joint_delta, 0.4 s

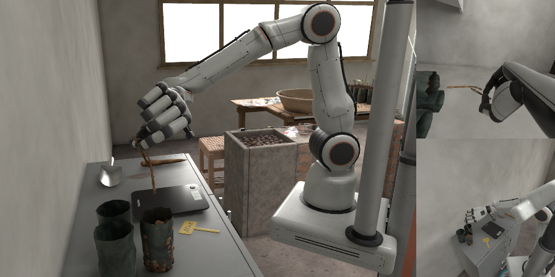R joints -32 7 114 -59 -97 30, 360 514 1078, 16 92 -36, -88 30 37, 0, tips 25 55 154, 27 74 156, 9 65 89, -15 61 79, -31 59 72. Torso joints 384. Camera -86 990 1297, 48 -82 -30, -87 -50 -1

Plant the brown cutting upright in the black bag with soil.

R459547485510454415501t500503499i500497498m500499501r500500500l501500500
